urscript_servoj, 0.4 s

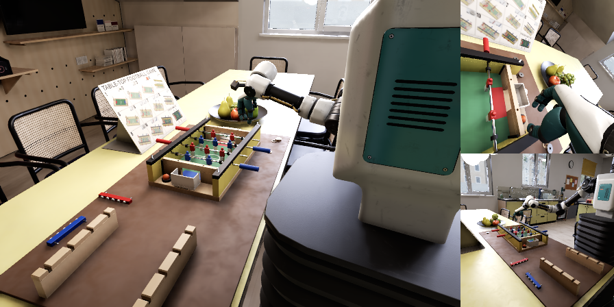R joints 18 43 88 18 -74 36, 498 -557 884, -1 -6 -100, 79 -61 3, 33, tips 15 23 125, 24 71 125, 6 71 125, -10 40 66, -22 39 59. Torso joints 335. Base. Camera 30 463 1286, 42 -79 -45, -88 -47 0
servoj([0.3165, 0.7494, 1.5415, 0.3055, -1.2967, 0.6263])
rq_move(167)
set_thumb([0.015, 0.023, 0.125])
set_index([0.024, 0.071, 0.125])
set_middle([0.006, 0.071, 0.125])
set_ring([-0.010, 0.040, 0.066])
set_little([-0.022, 0.039, 0.059])
set_torso([0.335])
set_base([0.000, 0.000, 0.0000])

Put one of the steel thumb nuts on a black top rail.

servoj([0.0937, 1.0119, 1.5389, 0.4442, -1.2388, 1.0229])
rq_move(168)
set_little([-0.022, 0.040, 0.059])
set_base([0.000, 0.000, 0.0001])
